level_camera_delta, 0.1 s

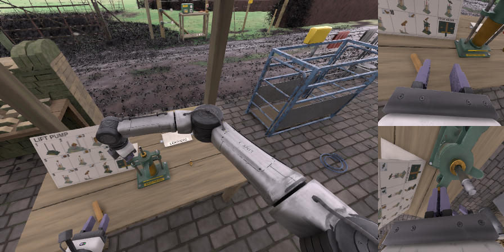R -264 514 290, 0 100 0, 81 0 -58, 3. L -357 637 76, -11 37 92, 99 0 12, 43. Base. Camera 1520, 0 74 67, 100 0 0

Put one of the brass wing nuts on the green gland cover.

R500501500500500500540 L500500500 B500500500
